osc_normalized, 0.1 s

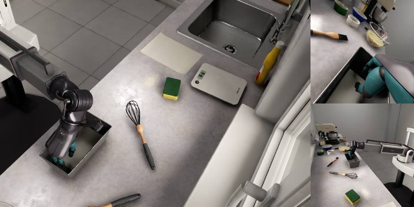R 679 -212 36, -1 5 -100, 0 -100 -5, 11, tips 15 27 122, 15 68 123, 7 36 87, -8 31 79, -18 32 70. Camera 1107 -541 1000, -25 58 -78, 85 52 11

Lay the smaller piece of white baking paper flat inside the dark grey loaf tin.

[-0.001, 0.001, 0.019, 0.000, 0.000, 0.000, 0.77, 0.000, 0.000, 0.000, 0.000, 0.000, 0.000, 0.000, 0.000, 0.000, 0.000, 0.000, 0.000, 0.000, 0.000, 0.000]
